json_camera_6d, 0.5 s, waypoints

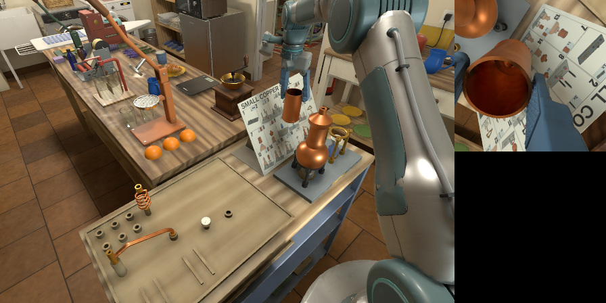R 202 -198 882, 1 76 65, -87 -32 39, 61. Base. Camera 738, -3 -75 -66
{"arm": {"position": [0.202, -0.198, 0.882], "rotation": [-0.498, 0.570, -0.653, -0.867, -0.316, 0.386], "gripper": 0.061}, "base": [0.000, 0.000, 0.000]}

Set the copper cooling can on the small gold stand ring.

{"arm": {"position": [0.367, -0.201, 0.902], "rotation": [-0.499, 0.574, -0.649, -0.866, -0.316, 0.387], "gripper": 0.051}, "base": [0.000, 0.000, 0.000]}
